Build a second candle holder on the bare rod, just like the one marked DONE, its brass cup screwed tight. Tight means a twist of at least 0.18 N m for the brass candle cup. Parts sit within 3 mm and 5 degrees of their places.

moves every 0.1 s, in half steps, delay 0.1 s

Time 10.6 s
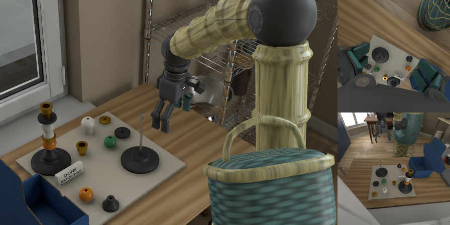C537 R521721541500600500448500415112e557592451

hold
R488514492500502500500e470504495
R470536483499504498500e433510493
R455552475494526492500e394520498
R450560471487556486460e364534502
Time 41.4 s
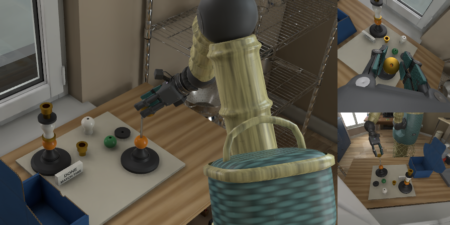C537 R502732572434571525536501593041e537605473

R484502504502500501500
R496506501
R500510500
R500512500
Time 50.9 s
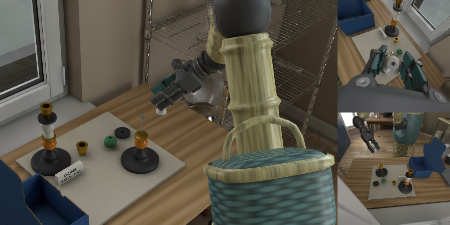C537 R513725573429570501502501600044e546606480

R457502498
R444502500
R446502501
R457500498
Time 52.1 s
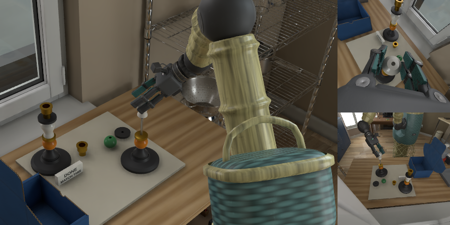C537 R499729573429571501502500600044e538609481

R501500498
hold
hold
R500526500
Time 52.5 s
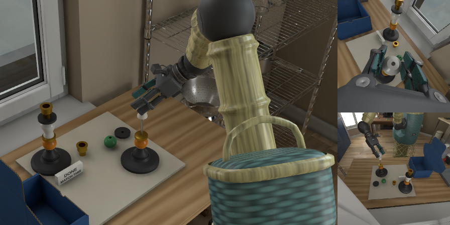C537 R499730573429570501502500600044e538609482

R500554500e501522534
R500572500e500528544
R501572498e502530544
R501554498e502524536
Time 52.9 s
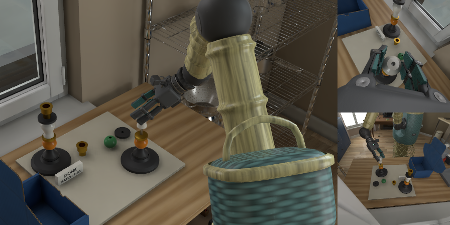C537 R499742573429570501502501600044e538613488

R501534498e500516523
R501514498e497508510
Re499504502
hold
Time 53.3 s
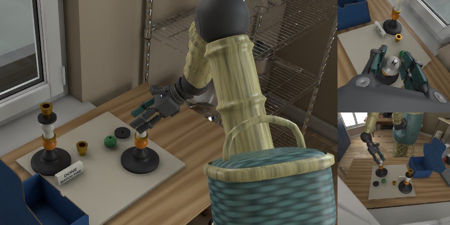C537 R499749573429570501502501600044e539617494

hold
R501498498500500500521
hold
hold
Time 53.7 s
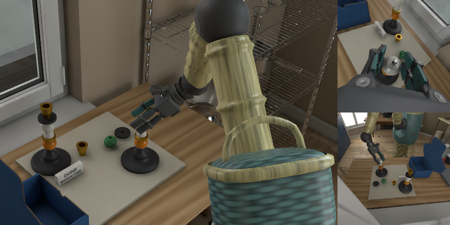C537 R499749573429570501502501600056e539617494

hold
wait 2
R519478499
R539454501e519478478
R555428504499496502500e525470470
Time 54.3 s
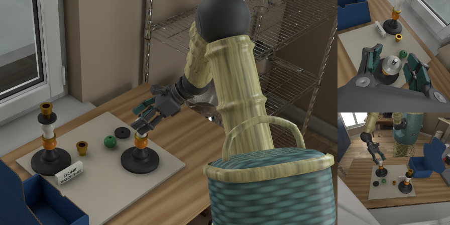C537 R500747573429570501502501600065e540616493

R560412507500492500500e528470469
R553404517500486500500e526476474
R540402528500480500513e523486486
R515418540500480500500e513500504
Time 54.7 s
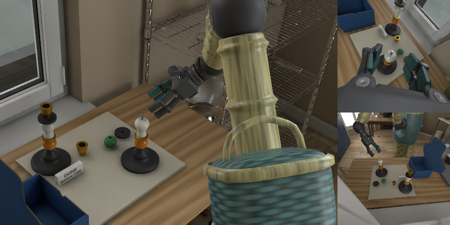C537 R512729575429570497497500600065e545609486

R492440550500480500500
R467474557500480500500
R449506562500478500500
R438540563500474500500e475568580
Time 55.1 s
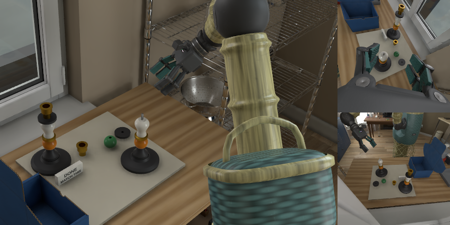C537 R512716585430570487481500598078e547612491

R435566560500472500500e468584589
R437584552501472502500e469592587
R444594544501472502500
R450598536501474502500
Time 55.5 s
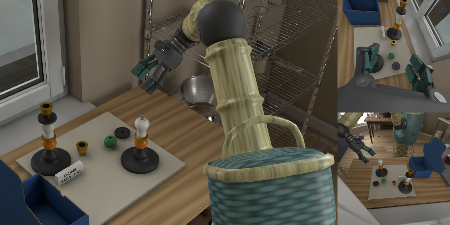C537 R499729598435571472461501592078e540629509

R456604531502476501500
R461608526502478501500e468604559
R469610522502480501500e468602551
R477604514502486501500e477590543
